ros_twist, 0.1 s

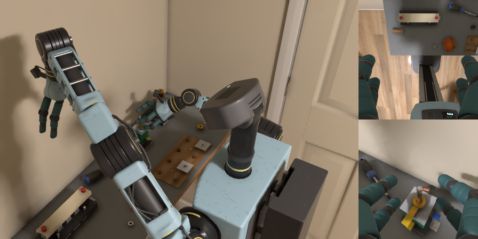R 595 -349 141, 74 45 -50, 52 -85 0, 53, tips 19 -35 131, 19 34 131, -19 34 131, -19 -35 131. L 506 119 514, 0 0 -100, 0 -100 0, 112, tips 19 66 131, 19 -66 131, -19 -66 131, -19 66 131. Base. Camera -214 786 1302, 38 -67 -64, -86 -51 3

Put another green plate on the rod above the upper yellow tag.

right_twist: {linear: {x: -0.192, y: -0.113, z: 0.017}, angular: {x: -0.08, y: 0.14, z: -0.27}}
right_gripper: {position: 0.055}
right_thumb: {thumb_x: 0.000, thumb_y: 0.000, thumb_z: 0.000}
right_index: {index_x: 0.000, index_y: 0.000, index_z: 0.000}
right_middle: {middle_x: 0.000, middle_y: 0.000, middle_z: 0.000}
right_ring: {ring_x: 0.000, ring_y: 0.000, ring_z: 0.000}
left_twist: {linear: {x: 0.000, y: 0.000, z: 0.000}, angular: {x: 0.00, y: 0.00, z: 0.00}}
left_gripper: {position: 0.112}
left_thumb: {thumb_x: 0.000, thumb_y: 0.000, thumb_z: 0.000}
left_index: {index_x: 0.000, index_y: 0.000, index_z: 0.000}
left_middle: {middle_x: 0.000, middle_y: 0.000, middle_z: 0.000}
left_ring: {ring_x: 0.000, ring_y: 0.000, ring_z: 0.000}
cmd_vel: {linear: {x: 0.000, y: 0.000}, angular: {z: 0.00}}
